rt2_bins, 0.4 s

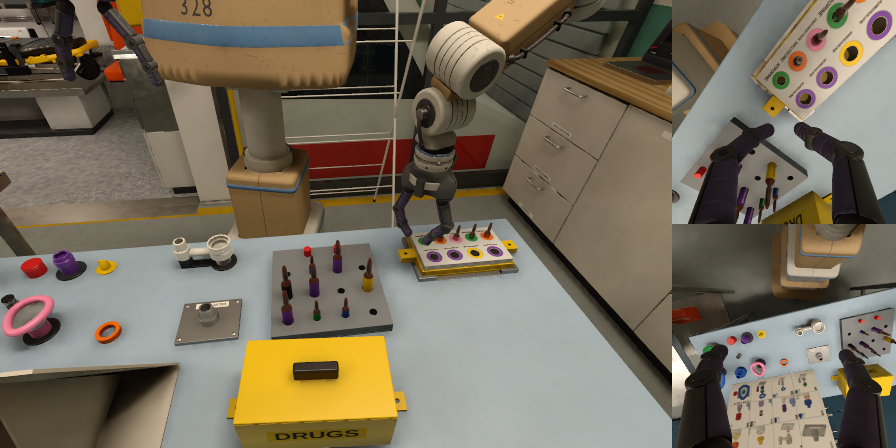R 283 -131 347, 0 0 -100, 0 100 0, 126, tips 0 -74 146, 0 74 147. L 282 378 87, 0 0 -100, 49 87 0, 22, tips 0 20 146, 0 -19 147. Base. Camera 786 295 505, -77 -11 -63, -15 99 1

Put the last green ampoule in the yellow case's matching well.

0 128 128 128 128 128 128 0 128 128 128 128 128 128 182 75 143 128 128 128 210 128 128 128 128 128 128 128 128 128
